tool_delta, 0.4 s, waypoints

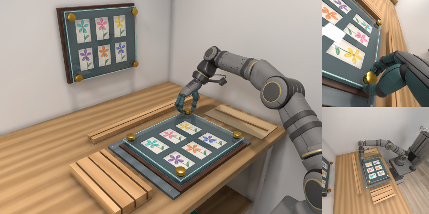R 109 460 884, 0 100 0, -92 0 -40, 28, tips 13 19 104, 20 60 105, 6 59 105. Base. Camera 511, 1 45 89, 100 -2 0

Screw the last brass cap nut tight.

R501499501501500493498t500502500i500499500m500498500 B500500500
